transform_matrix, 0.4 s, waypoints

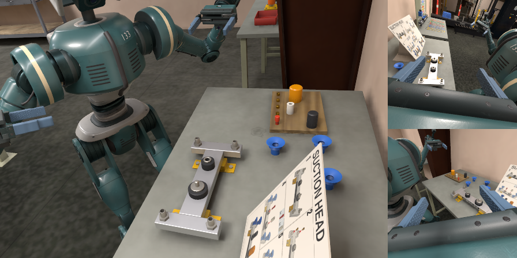R 304 -274 1187, 11 98 -18, 98 -7 20, 110. L 266 273 1214, 38 -90 -23, -92 -39 0, 110. Base. Camera 984 -349 1500, -67 48 -57, 64 75 -13
right matrix: -0.179 0.978 0.110 0.304 0.196 -0.074 0.978 -0.274 0.964 0.196 -0.178 1.187; gripper: 0.110
left matrix: 0.087 -0.921 0.381 0.266 -0.210 -0.390 -0.896 0.273 0.974 -0.002 -0.228 1.214; gripper: 0.110
base: 0.000 0.000 0.000

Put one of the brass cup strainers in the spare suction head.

right matrix: -0.179 0.978 0.110 0.303 0.196 -0.074 0.978 -0.274 0.964 0.197 -0.178 1.187
left matrix: 0.100 -0.910 0.403 0.269 -0.210 -0.415 -0.885 0.278 0.973 0.003 -0.233 1.209
base: 0.000 0.000 0.001
